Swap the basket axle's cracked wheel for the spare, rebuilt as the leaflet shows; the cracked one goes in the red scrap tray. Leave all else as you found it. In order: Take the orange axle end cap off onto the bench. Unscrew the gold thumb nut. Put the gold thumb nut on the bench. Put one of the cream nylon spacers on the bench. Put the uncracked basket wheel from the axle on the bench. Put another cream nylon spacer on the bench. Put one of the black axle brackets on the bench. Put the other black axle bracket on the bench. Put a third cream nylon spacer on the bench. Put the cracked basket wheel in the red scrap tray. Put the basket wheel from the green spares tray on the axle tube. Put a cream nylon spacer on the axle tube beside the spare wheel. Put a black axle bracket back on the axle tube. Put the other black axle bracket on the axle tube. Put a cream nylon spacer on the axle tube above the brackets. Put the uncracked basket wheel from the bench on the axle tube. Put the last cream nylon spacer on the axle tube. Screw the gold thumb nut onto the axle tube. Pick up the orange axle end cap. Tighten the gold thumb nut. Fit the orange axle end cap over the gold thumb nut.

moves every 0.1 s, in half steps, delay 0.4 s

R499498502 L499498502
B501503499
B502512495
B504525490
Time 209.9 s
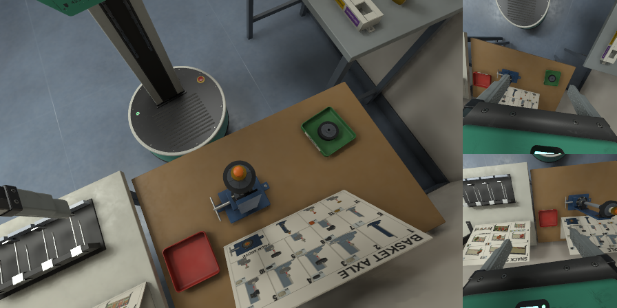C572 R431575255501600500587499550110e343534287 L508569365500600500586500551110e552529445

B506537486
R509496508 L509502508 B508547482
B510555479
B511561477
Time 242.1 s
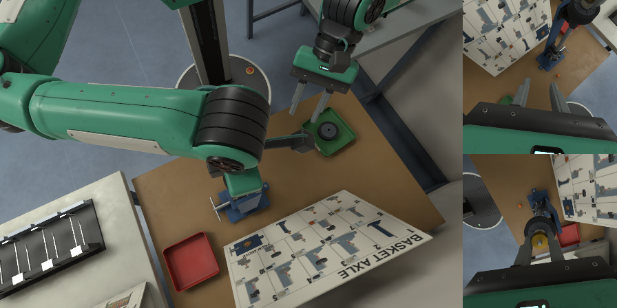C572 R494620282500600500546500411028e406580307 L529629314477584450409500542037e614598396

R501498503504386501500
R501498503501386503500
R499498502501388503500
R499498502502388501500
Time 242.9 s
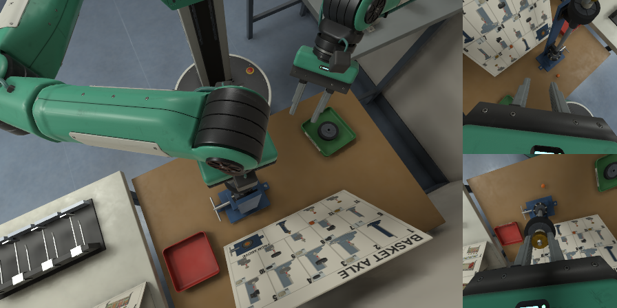C572 R495620282500600500585500553028e406582307 L529629314477584450409500542037e614598396

R497498501500496500500
hold
hold
R497498501500500500510
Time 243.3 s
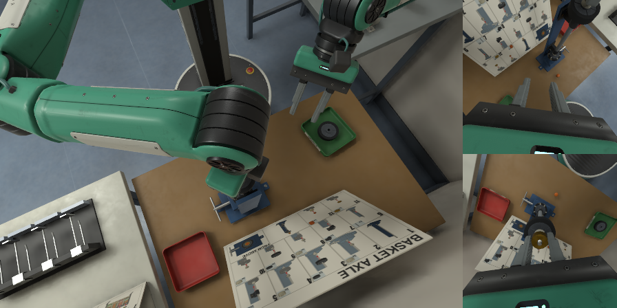C572 R495620282500600500542500591028e406583307 L529629314477584450409500542037e614598397

R497498501500500500509
hold
hold
R499498502500512500500
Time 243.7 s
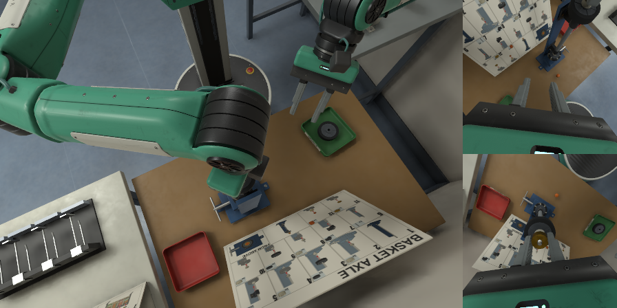C572 R495620282500600500541500591028e406583307 L530629314477584450409500542037e614598397

R499498502500550500500e506490500
R499498504500590500500
R499498504497608501500
R499498502497610501500
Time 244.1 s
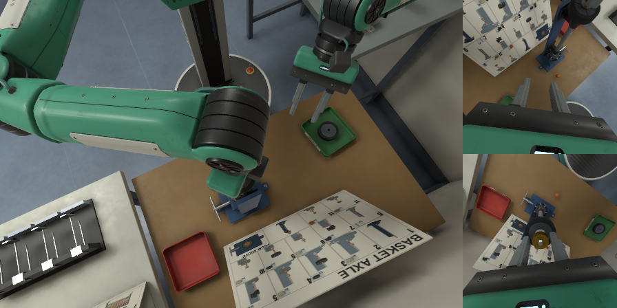C572 R495620282500600500542500591037e406583307 L529629314477584450409500542037e614598396

R499498502498612499500
R497498501498612499500
R497498501498612499500
R499498502498612499500
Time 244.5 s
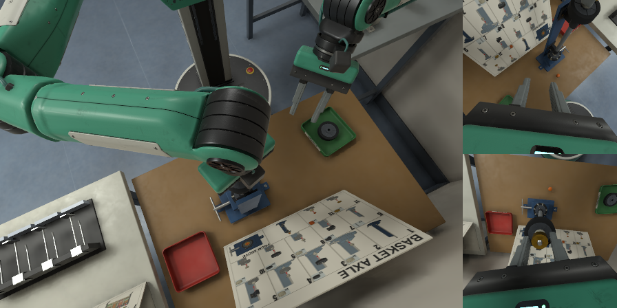C572 R495620282500600500583500556037e406581307 L529629314477584450409500542037e614598396

R499498504498612499500
R499498504498612499500
R497498501498610499500
R497498501500610500500
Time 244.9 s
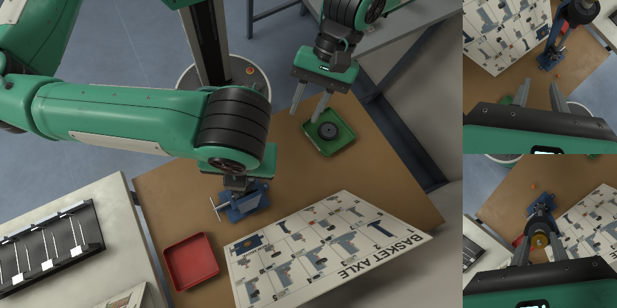C572 R495620282500600500595500468037e406580307 L529629314477584450409500542037e614598396

R499498502498612499500
R499498504498612499500
R499498504498612499500e502490501
R497498501498612499500
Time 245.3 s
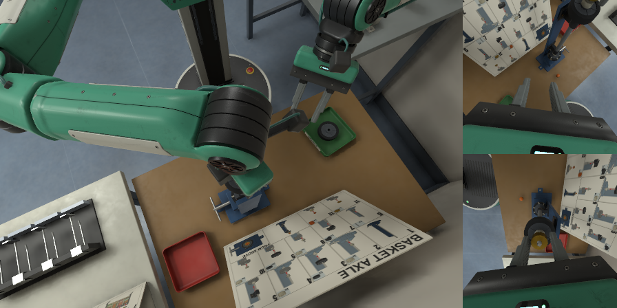C572 R495620282500600500541500409037e406580307 L529629314477584450409500542037e614598396

R499498502498610499500
R499498502498610499500
R499498502498612499500
R499498502498612499500
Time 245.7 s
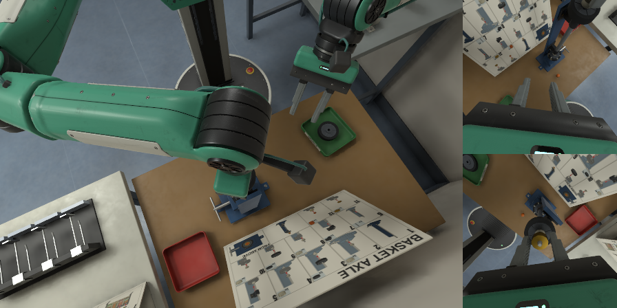C572 R495620282500600500470500405037e406579308 L529629314477584450409500542037e614598396

R499498502500612500500
R499498502500610500500
R497498503498610499500
R497498503498612499500
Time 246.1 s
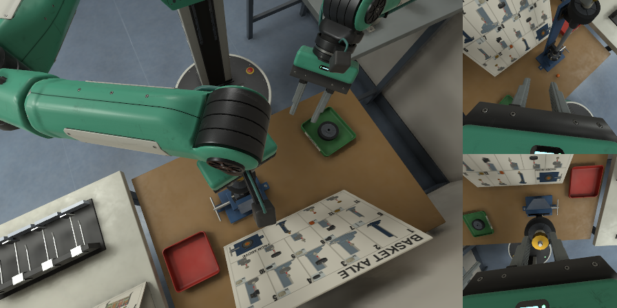C572 R495620282500600500406500466037e405577308 L529629314477584450409500542037e614598396

R497498501498612499500e506490500
R499498502500612500500
R499498502500612500500
R499498502500602500500
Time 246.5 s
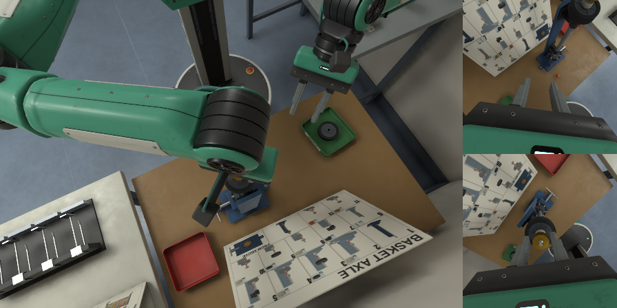C572 R495620282500600500411500546037e405577308 L529629314477584450409500542037e614598396

R499498502500560500500
R499498502500522500500
hold
R497498503500500500481
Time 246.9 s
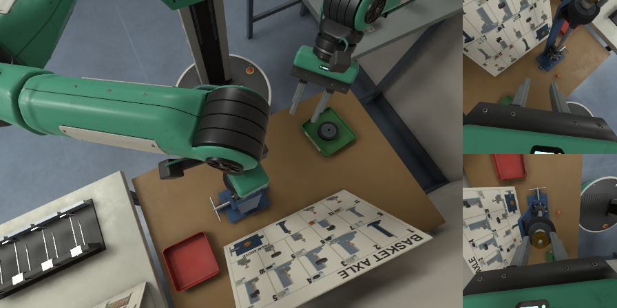C572 R495620282500600500473500596037e405575308 L529629314477584450409500542037e614598396

hold
hold
hold
R498498499498488499500
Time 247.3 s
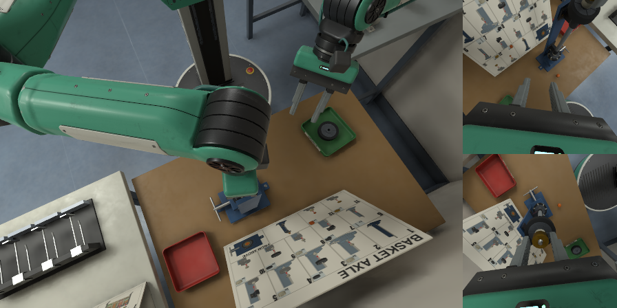C572 R495620282500600500491500600037e405574308 L529629314477584450409500542037e614598396

R498498499500450500500
R498498499500410500500
R498498499500390500500
R498498499500386500500
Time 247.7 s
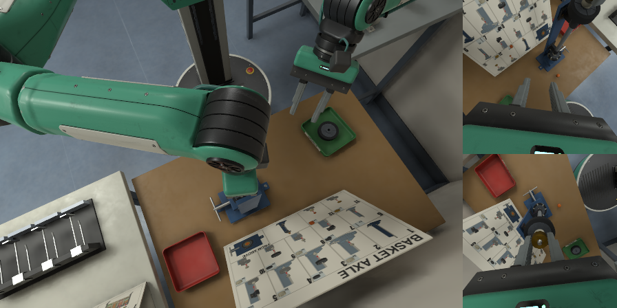C572 R495620282500600500490500599028e405575308 L529629314477584450409500542037e614598397

R498498499500388500500
R498498499502388501500
R498498499502388501500
R498498499502386501500
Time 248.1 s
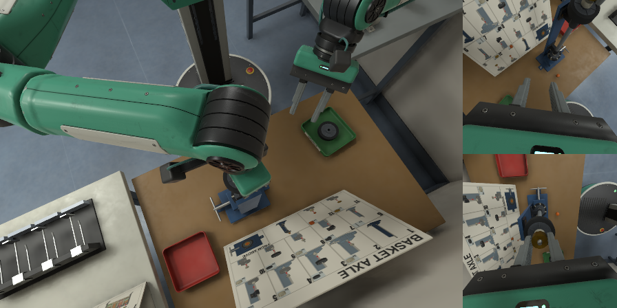C572 R495620282500600500432500573028e405576308 L529629314477584450409500542037e614598396

R501498498500388500500
R501498498500386500500
R501498498502388501500
R501498498502388501500
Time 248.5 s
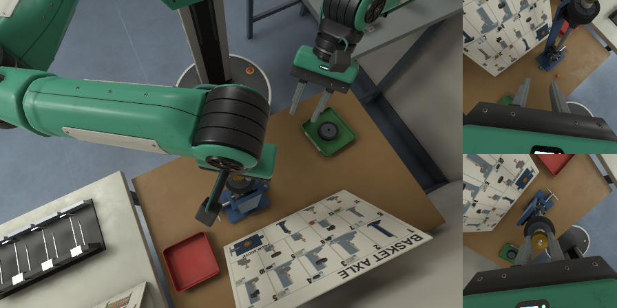C572 R495620282500600500401500511028e405577308 L529629314477584450409500542037e614598396

R501498498500386500500
R503498499501386498500
R502498501501386498500
R502498501503386499500
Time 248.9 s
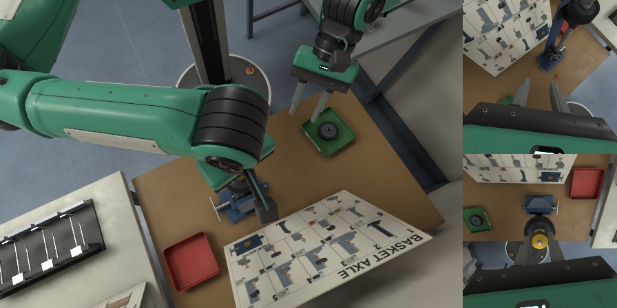C572 R494619282500600501431500427028e406579308 L529629314477584450409500542037e614598396

R502498501503388499500e504502499
R502498501503388499500
R502498501503386499500
R501498503502386501500
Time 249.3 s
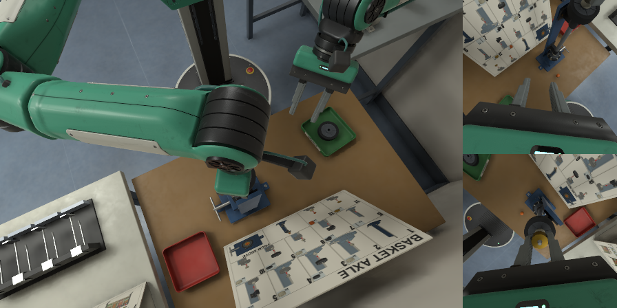C572 R494619282499600500507500400028e406580307 L529629314477584450409500542037e614598396

R501498503502386501500
R501498503504388501500
R501498503504388501500
R501498503502388501500
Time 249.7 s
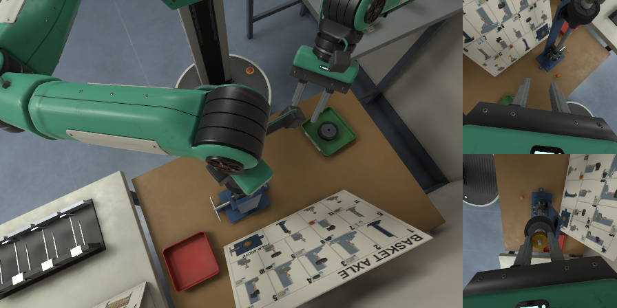C572 R494619282500600499578500437028e406580307 L529629314477584450409500542037e614598396

R499498502502388501500
R499498502502388501500
R499498502502388501500
R499498502500398500500
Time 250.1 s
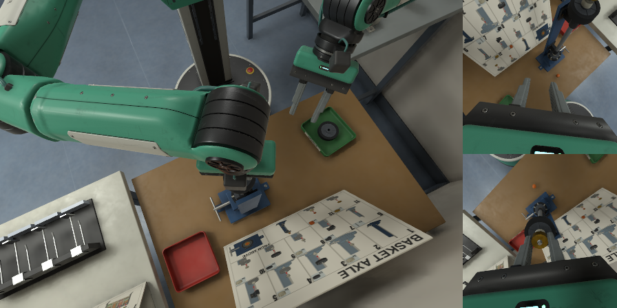C572 R495619282500600500599500514028e406581307 L529629314477584450409500542037e614598397

R499498502500438500500
hold
R497498501500496500500
hold
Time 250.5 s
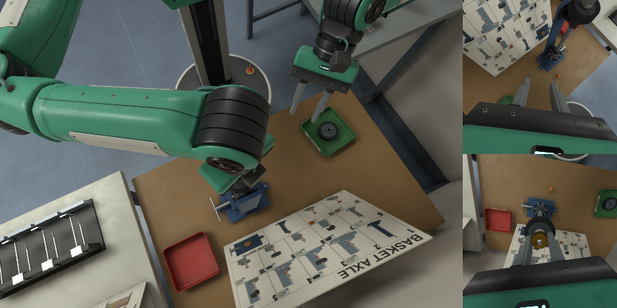C572 R495619282500600500557500582028e406582307 L529629314477584450409500542037e614598397

hold
R497498501500502500510
R497498501500500500509
hold
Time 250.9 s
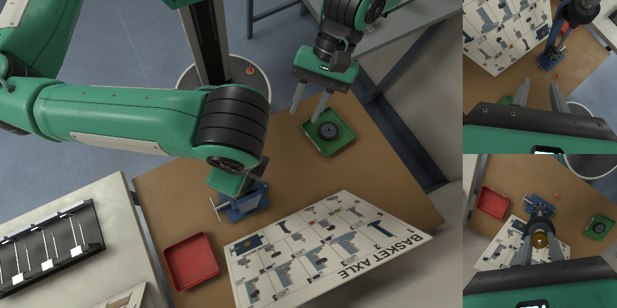C572 R495619282500600500541500591028e406582307 L529629314477584450409500542037e614598397

hold
R499498502500512500500
R499498502500550500500
R499498504500590500500
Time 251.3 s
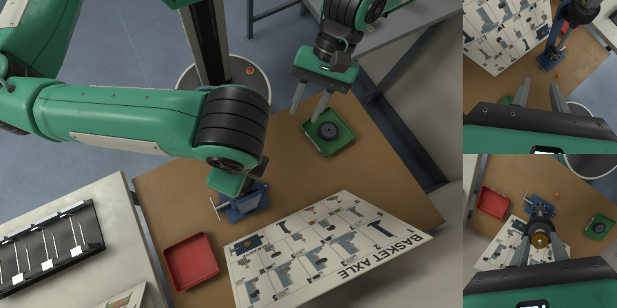C572 R495619282500600500541500591037e406582307 L529629314477584450409500542037e614598397

R499498504497608501500
R499498502497612501500e504490501
R499498502498612499500
R497498501498612499500
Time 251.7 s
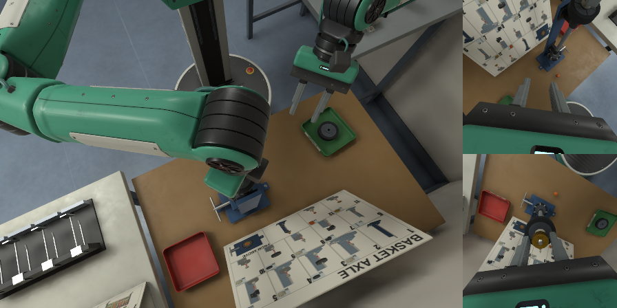C572 R495619281500600500562500578037e406582307 L529629314477584450409500542037e614598397

R497498501498612499500
R499498502498610499500
R499498504498610499500
R499498504498612499500
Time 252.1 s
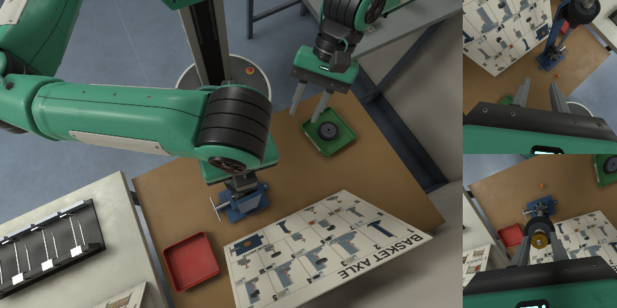C572 R495619282499600500598501518037e406580307 L529629314477584450409500542037e614598396

R497498501498612499500
R499498502498612499500
R499498502498612499500
R499498504498612499500
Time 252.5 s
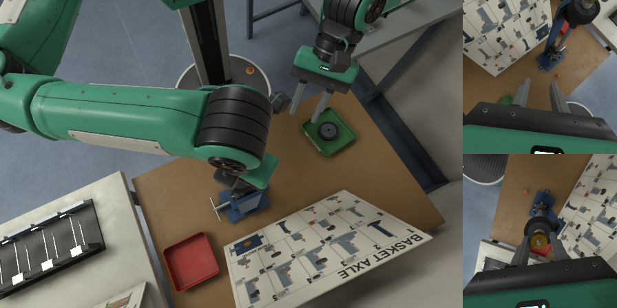C572 R495619282499600500574500432037e406580307 L529629314477584450409500542037e614598396

R497498503498610499500e497492501
R497498501498612499500
R499498502498612499500
R499498502498610499500
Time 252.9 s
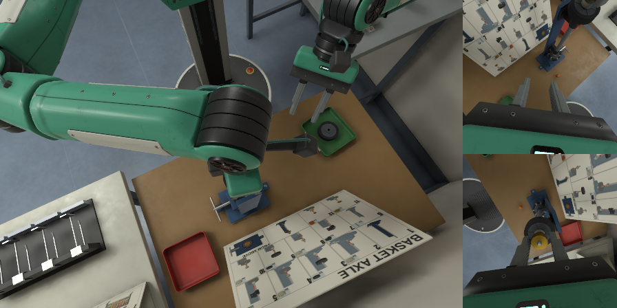C572 R495619282499600500500500400037e406580307 L529629314477584450409500542037e614598396

R499498502498610499500
R499498502498612499500
R499498502498612499500
R499498502498612499500
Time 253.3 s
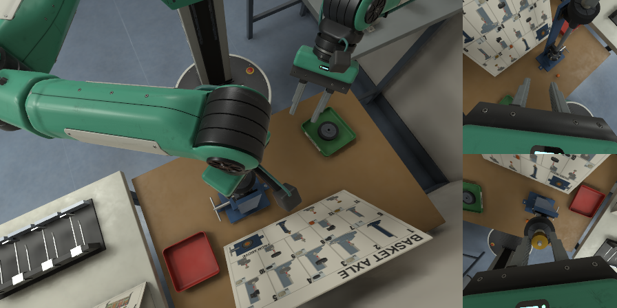C572 R495619282500600500427500432037e406578308 L529629314477584450409500542037e614598397

R497498503500612500500e504488501
R497498503500612500500
R499498502498612499500
R499498502498610499500
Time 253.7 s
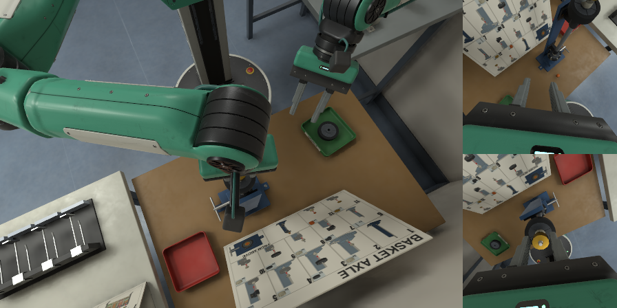C572 R495619282500600500400500507037e406577308 L529629314477584450409500542037e614598397

R499498502498610499500
R497498501500602500500
R499498502500562500500
R499498502500522500500
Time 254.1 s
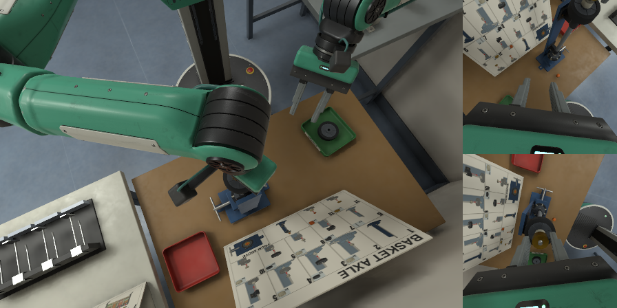C572 R495619282500600500437500578037e405575308 L529629314477584450409500542037e614598397

hold
R497498503500500500481
hold
hold
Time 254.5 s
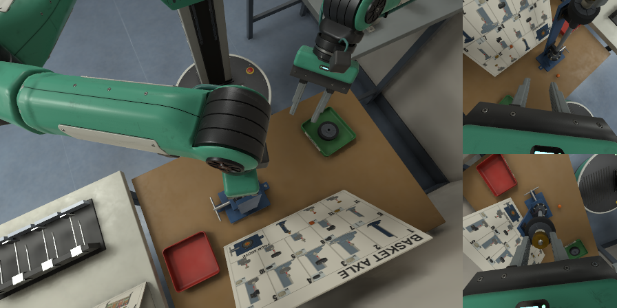C572 R495619282500600500490500600037e405574308 L529629314477584450409500542037e614598396

hold
R500498500500488500500
R500498500500450500500
R500498500500410500500
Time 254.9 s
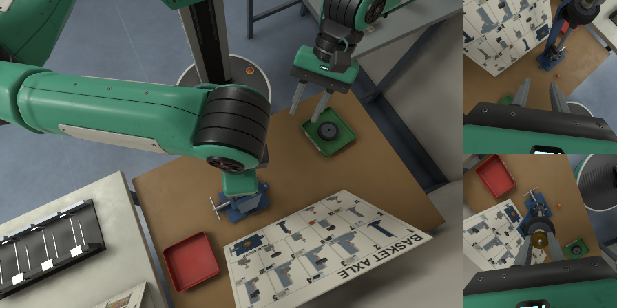C572 R495619282500600500491500600028e405574308 L529629314477584450409500542037e614598397

R498498499500392500500
R498498499502388501500
R498498499502388501500
R500498500502386501500
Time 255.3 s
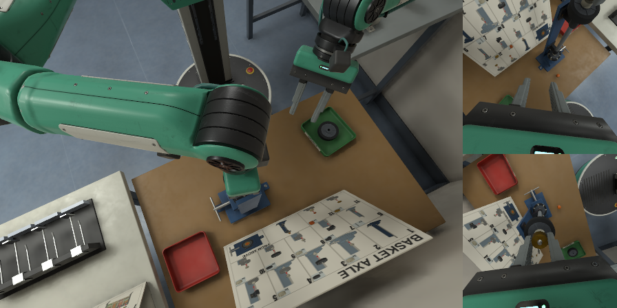C572 R495619282500600500467500595028e405575308 L529629314477584450409500542037e614598396

R500498500502386501500
R500498500502386501500
R500498500502388501500
R500498500502388501500
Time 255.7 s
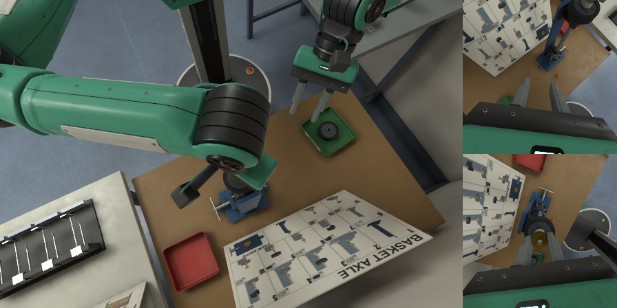C572 R495619282500600500409500541028e405577308 L529629314477584450409500542037e614598396

R500498500502386501500
R500498500500386500500
R500498500501386498500
R500498500503388499500
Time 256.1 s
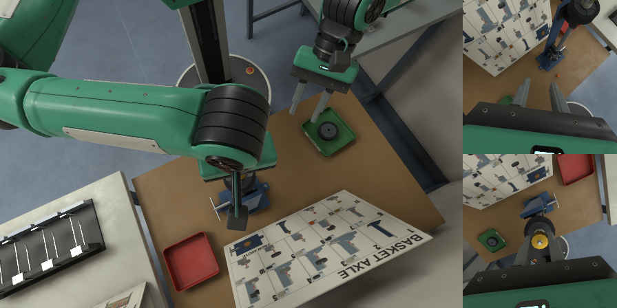C572 R495619282500600500408500461028e406578308 L529629314477584450409500542037e614598396

R502498501502388501500
R502498501502386501500
R502498501503386499500
R502498501503386499500
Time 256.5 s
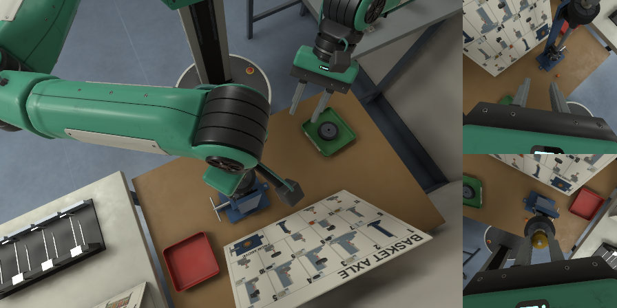C572 R494619282500600500466500406028e406579307 L529629314477584450409500542037e614598396

R502498501503388499500
R501498503502388501500
R501498503502388501500
R499498502504386501500
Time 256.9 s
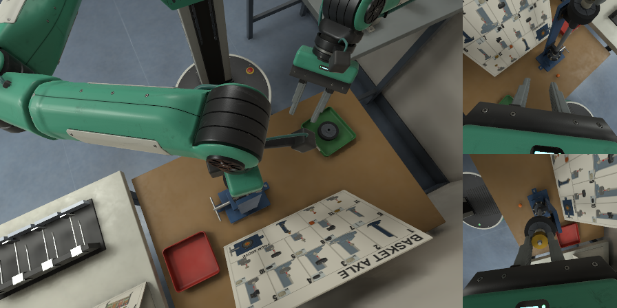C572 R494619282500600500546500411028e406580307 L529629314477584450409500542037e614598396

R499498502504386501500
R499498502502388501500
R499498502502388501500
R499498502501388503500
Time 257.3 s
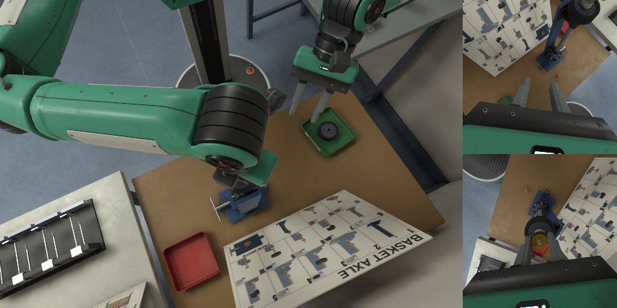C572 R495619282500600499596499473028e406581307 L529629314477584450409500542037e614598396

R499498502502390501500
R499498502500400500500
R499498502500438500500
hold
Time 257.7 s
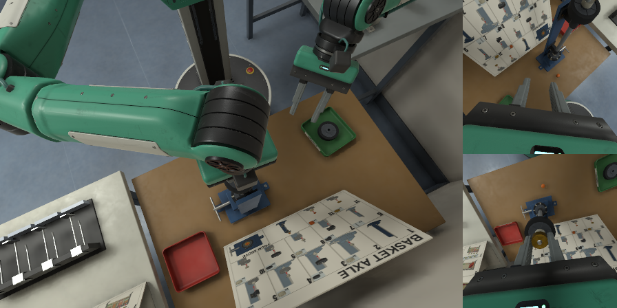C572 R495619282500600500585500553028e406582307 L529629314477584450409500542037e614598397

hold
R499498502500500500510
R499498502500500500509
hold
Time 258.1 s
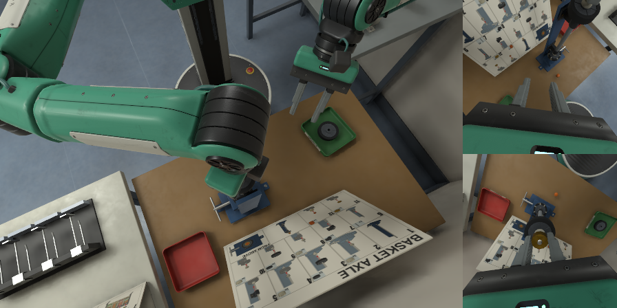C572 R495619282500600500542500591028e406582307 L529629314477584450409500542037e614598396

R497498501
hold
R497498501500528500500e502492501
R499498502500570500500
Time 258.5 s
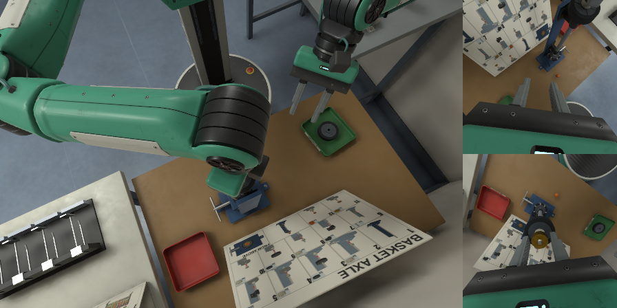C572 R495619282500600500542500591037e406582307 L529629314477584450409500542037e614598396

R499498502497596501500
R499498504497604501500
R499498504498606499500
R497498501498606499500
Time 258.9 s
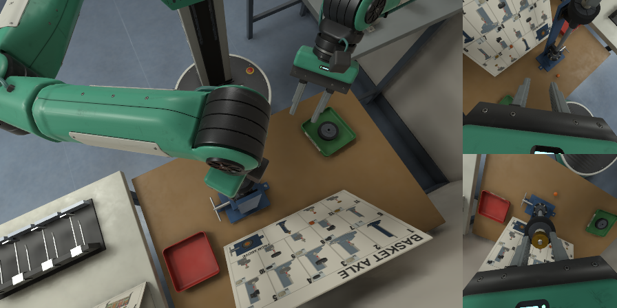C572 R495619282500600500562500579037e406581307 L529629314477584450409500542037e614598396

R497498501498606499500
R499498502498606499500
R499498502498608499500
R499498502498608499500
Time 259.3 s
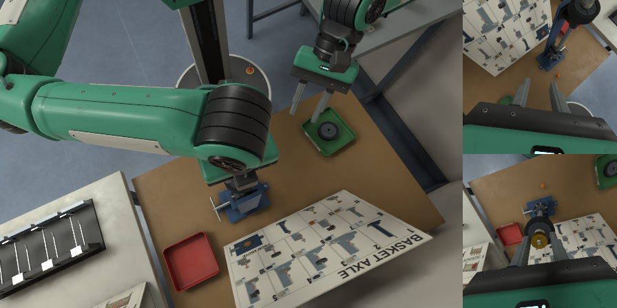C572 R495619282499600500599501513037e406581307 L529629314477584450409500542037e614598397

R499498504498606499500
R499498504498606499500
R497498501498606499500e502492501
R497498501498606499500
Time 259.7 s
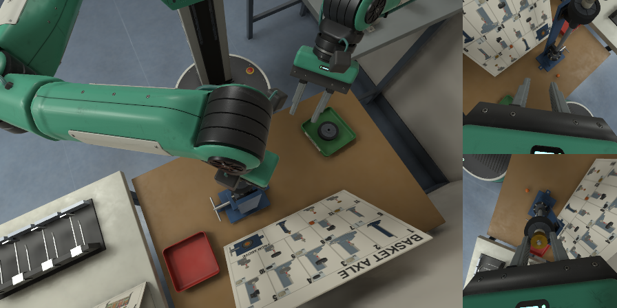C572 R495619282499600500579500439037e406580307 L529629314477584450409500542037e614598397

R497498501498606499500
R499498502498606499500
R499498502501580498500
R499498504501536498500
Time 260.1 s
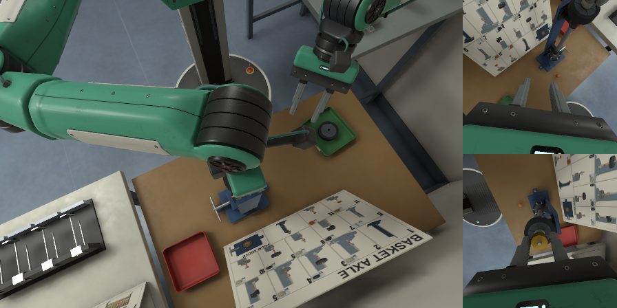C572 R495619282499600500512500401037e406579307 L529629314477584450409500542037e614598397

hold
R499498502500500500481
hold
hold
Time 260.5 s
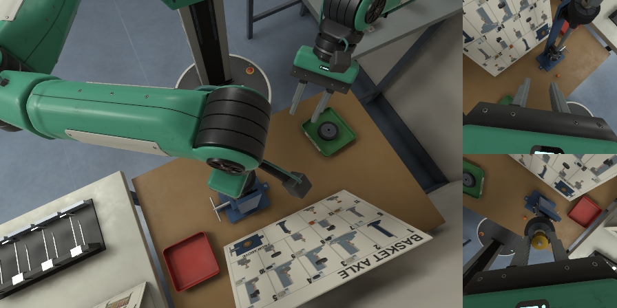C572 R495619282500600501459501409037e406579308 L529629314477584450409500542037e614598397

hold
hold
R499498502498474499500
R499498502500432500500
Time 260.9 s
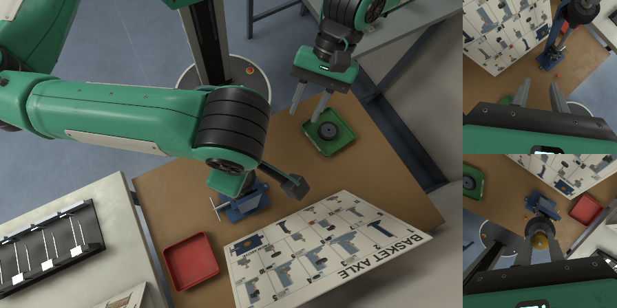C572 R495619282500600501458501409028e406579308 L529629314477584450409500542037e614598397

R497498501500406500500
R497496501500400500500
R497496501500398500500
R498496499500398500500
R498496499502396501500
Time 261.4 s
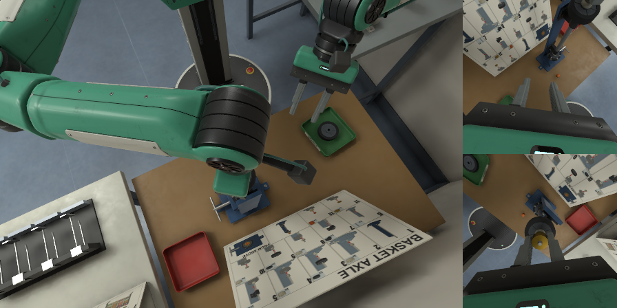C572 R495619282500600500498500400028e406579307 L529629314477584450409500542037e614598397

R498496499502396501500
R498496499502398501500
R498494499502398501500
R498494499502398501500
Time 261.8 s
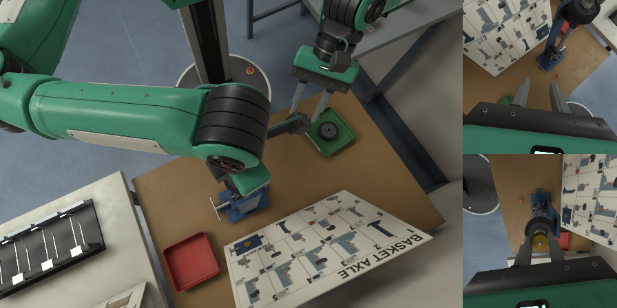C572 R495619282500600500560500420028e406580307 L529629314477584450409500542037e614598397

R498494499502398501500
R500492500502398501500
R500492500500398500500
R500494500500422500500
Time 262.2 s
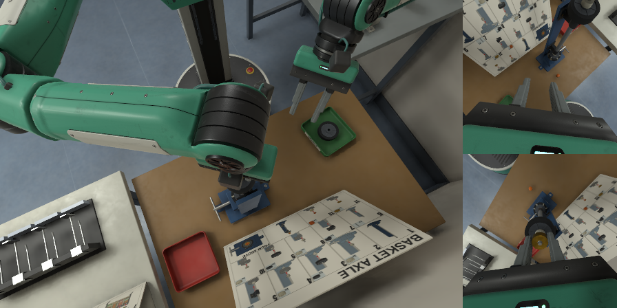C572 R495619282500600500600500492028e406581307 L529629314477584450409500542037e614598396

R500496500500464500500
hold
R500498500498500499500
hold
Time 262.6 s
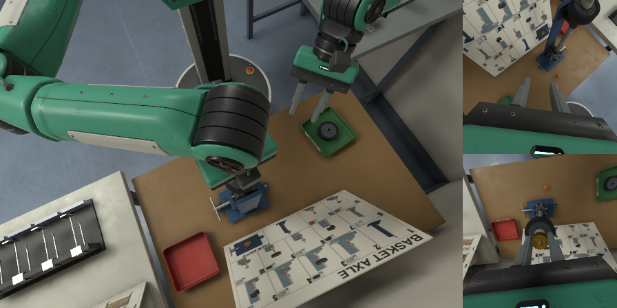C572 R495618282500600500582500558028e406581307 L529629314477584450409500542037e614598396

hold
R500490500
R500480500
R500462500e505464504
